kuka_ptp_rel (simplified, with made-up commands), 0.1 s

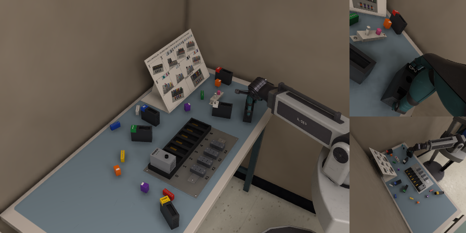R joints 46 82 17 -30 -57 55, 406 -466 67, 0 0 -100, 0 -100 0, 92, tips 15 -7 123, 21 102 119, 4 98 123, -12 97 119, -28 96 101. Torso joints 698. Base. Camera 459 930 1142, 18 -74 -65, -97 -24 1

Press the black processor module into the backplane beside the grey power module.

PTP_REL {A1 0.03, A2 0.76, A3 -0.4, A4 0.25, A5 -0.64, A6 -0.47}
GRIP(77.1)
